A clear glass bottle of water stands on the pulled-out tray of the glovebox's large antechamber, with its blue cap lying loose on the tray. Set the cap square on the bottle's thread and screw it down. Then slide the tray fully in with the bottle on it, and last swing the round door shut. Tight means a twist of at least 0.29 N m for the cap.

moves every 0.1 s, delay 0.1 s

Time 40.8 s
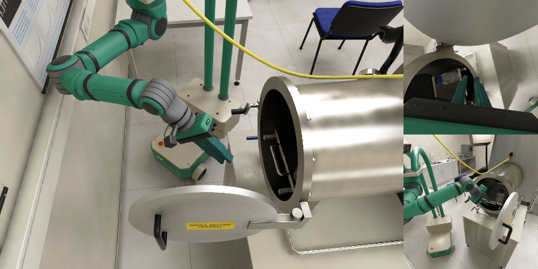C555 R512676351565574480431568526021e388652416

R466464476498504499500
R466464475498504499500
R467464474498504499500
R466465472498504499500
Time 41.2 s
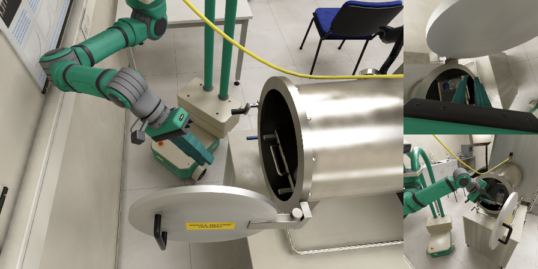C555 R498660340565572475434569528021e386646419

R466466472498504499500
R467467470497504499500
R467468468497504499500
R467471466497505498500
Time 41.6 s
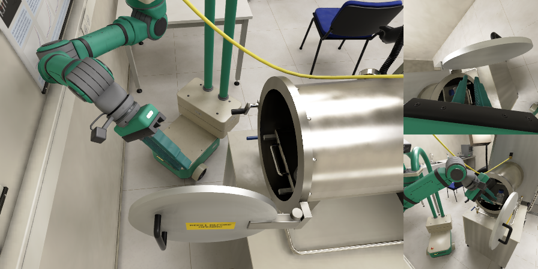C555 R484645327564570469436572529021e388640419

R468475463497505498500
R469483458497505498500
R473494455496505498500
R482514456497505499500
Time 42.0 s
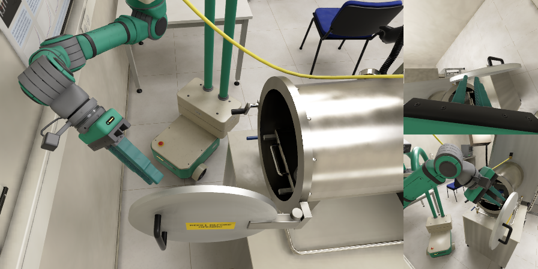C555 R470636311564567462441575530021e396636417

R493530461497504499500
R502539470498503499500
R506540479
R509533487
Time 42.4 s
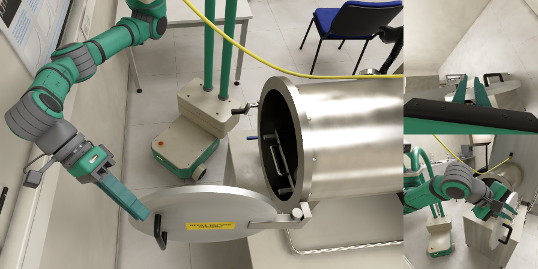C555 R468649296564564458444577531021e401644412

R507526492
R505517496
R503510497
R501504499
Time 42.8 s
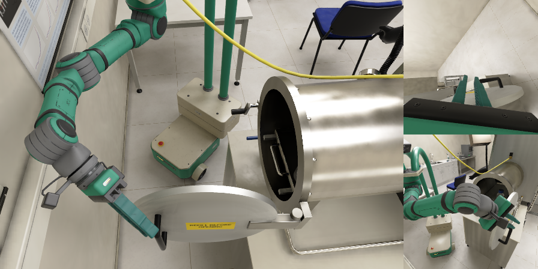C555 R471658293564564457444577531021e402648411

hold
hold
hold
R500500503
R500500506
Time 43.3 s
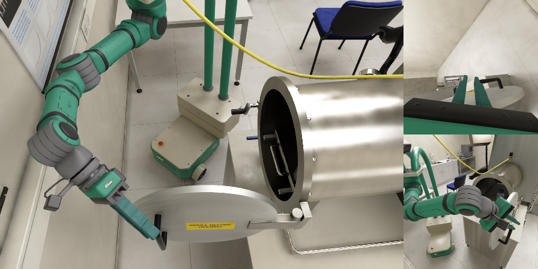C555 R471659293564564457444577531021e401648411

R499500512e487506504
R499499518501498500500
R499499525501494499500
R498500532502491499500
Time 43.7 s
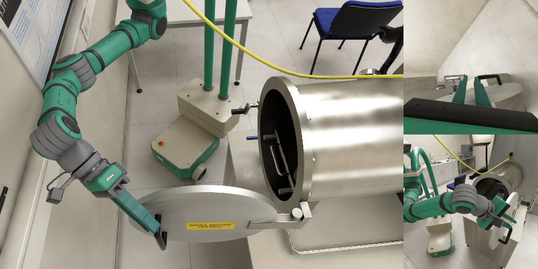C555 R471659299564564458443576530020e394651413

R499500544503488498500
R502500552504486498500
R505500556505484498500
R508500557505482499500
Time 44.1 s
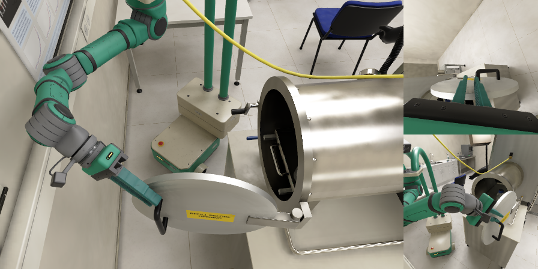C555 R470659318572564473440577523020e384655418

R511499555505481499500
R514499551506481499500
R515500548506481499500
R518500547506481500500
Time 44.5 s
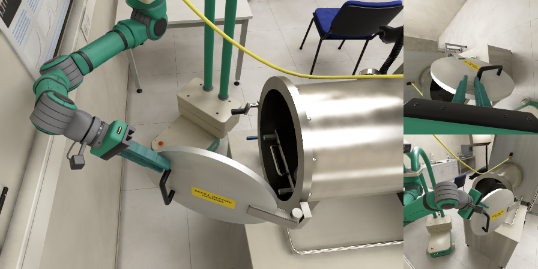C555 R476659341576564498436576512021e383658419

R521500545506481501500
R526499545506481501500
R528499544505482501500e520504488
R531500542504484501500
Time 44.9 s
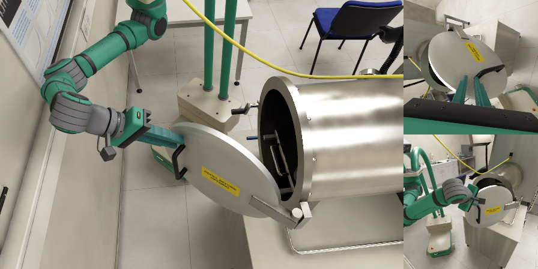C555 R484659360573564524434575500020e388659415

R535500541503490501500
R537500539
R540500538
R542500535
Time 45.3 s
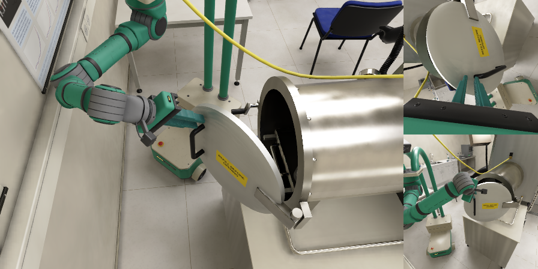C555 R499659377568565534433574495020e391660414

R544500531
R544500527
R542499522e520499491
R539499518
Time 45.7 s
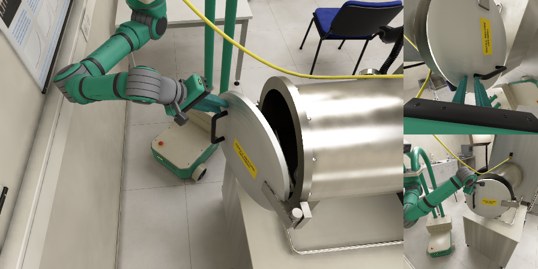C555 R517659390568565534433574495020e398659411

R535500514
R531500512
R528500510
R526500509
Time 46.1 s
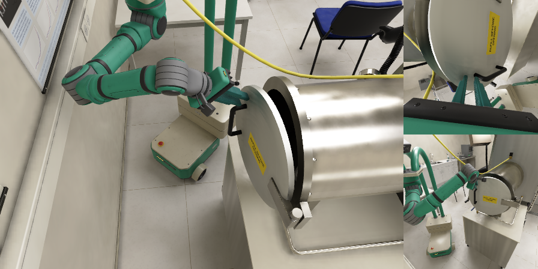C555 R532659396568564534433574495020e406658408

R520500505
R517499503
R514499502
R511500501
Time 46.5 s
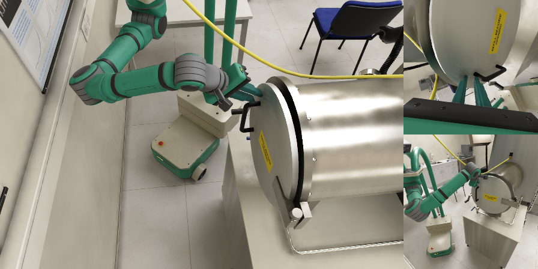C555 R540659399568564534433574495020e411656406

R507500500
R505500500
R506500500
hold
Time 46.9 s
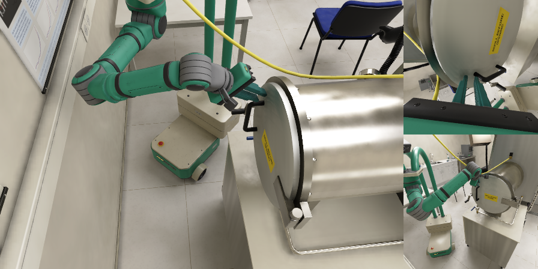C555 R542659399568565535433574495019e412656406

hold
R501499500500500499540
R496498499500500499540
R487495498500500499540
R477493497500500500540
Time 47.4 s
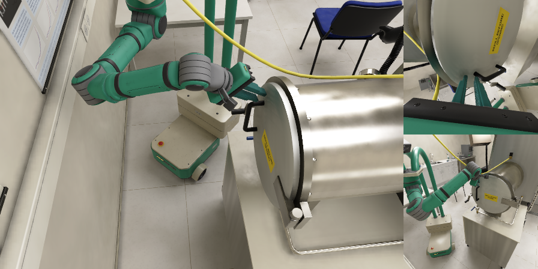C555 R540658399568564535433574494021e410656407

R470491497500500500540
R468491497500500500538
R469491497
R473493498
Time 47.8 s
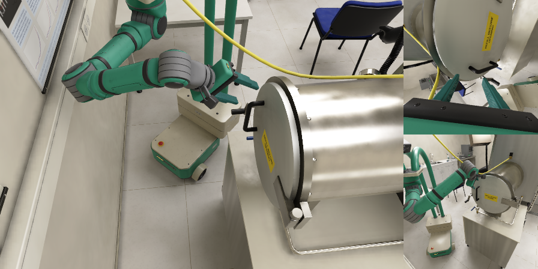C555 R527654397569564535433574495070e401655410

R480495498
R488496499
R494498499e499502500
hold
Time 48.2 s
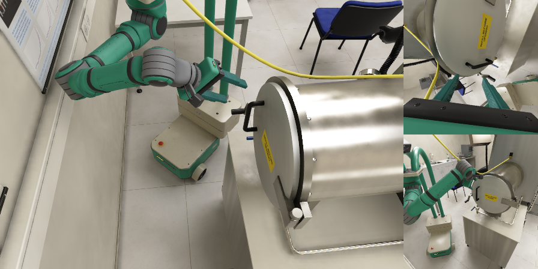C555 R521653397569564535433574494070e398656411

hold
hold
hold
hold
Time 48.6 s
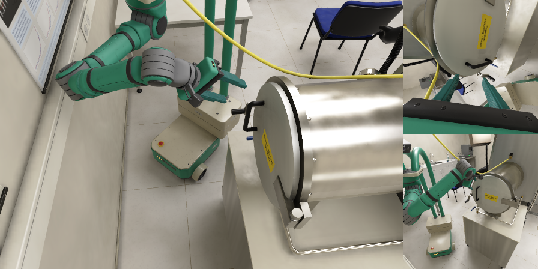C555 R521653397568564535433574494070e398656411

hold
hold
hold
hold
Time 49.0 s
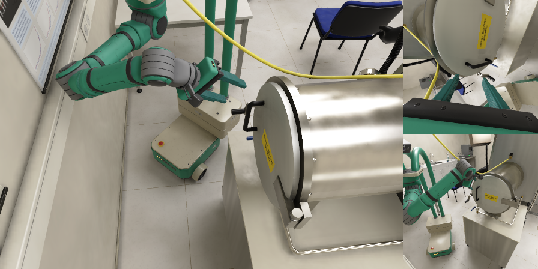C555 R521653397568564535433574495070e398656411

hold
R501500500500500500500
hold
hold
